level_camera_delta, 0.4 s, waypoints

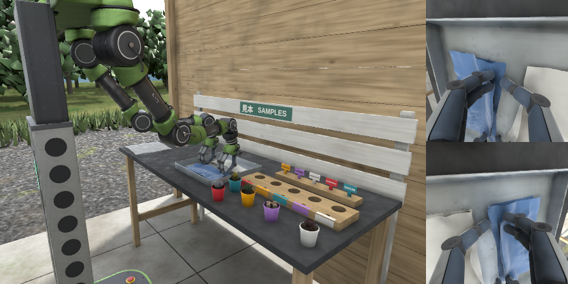R 58 491 1319, -28 94 -21, -76 -35 -55, 20, tips 0 -19 146, 12 18 146, -12 18 146. L -46 491 1460, -28 94 -21, 76 35 55, 9, tips 0 14 144, 12 -13 146, -12 -13 146. Base. Camera 1320, 0 25 97, 100 1 0

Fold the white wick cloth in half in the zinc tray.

R509492507501500499501t500499500i500501500m500501500 L509491507501500498511t500506502i500495501m500495501 B500500500
